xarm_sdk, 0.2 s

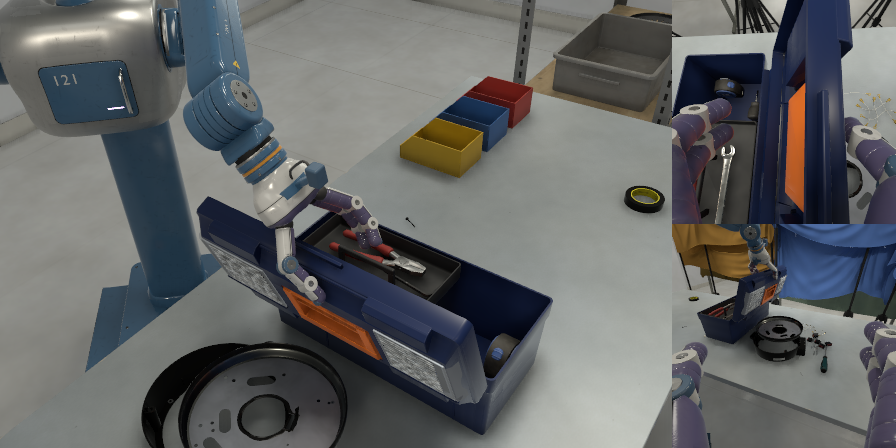R 544 -255 369, 41 90 -14, 91 -40 8, 126, tips 0 -75 146, 12 74 147, -12 74 147. L 739 402 301, 37 52 -77, 70 -70 -14, 89, tips 0 55 145, 12 -51 147, -12 -51 146. Camera 1366 344 853, -79 7 -61, 12 99 -5
right.set_servo_cartesian([544.4, -254.7, 369.3, 150.0, -80.6, 96.0])
right.set_gripper_position(850)
right.move_thumb(0.0, -74.9, 145.6)
right.move_index(11.5, 73.6, 146.7)
right.move_middle(-11.5, 73.7, 146.7)
left.set_servo_cartesian([739.4, 401.8, 300.7, -169.9, -38.5, 38.6])
left.set_gripper_position(602)
left.move_thumb(0.0, 55.2, 145.3)
left.move_index(11.5, -51.3, 146.5)
left.move_middle(-11.5, -51.2, 146.4)

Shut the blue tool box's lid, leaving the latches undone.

right.set_servo_cartesian([543.7, -254.6, 369.3, 149.7, -80.6, 96.2])
left.set_servo_cartesian([718.0, 424.1, 308.5, -166.4, -38.1, 36.6])
left.set_gripper_position(584)
left.move_thumb(0.0, 51.6, 145.4)
left.move_index(11.5, -51.4, 146.1)
left.move_middle(-11.5, -51.5, 146.3)
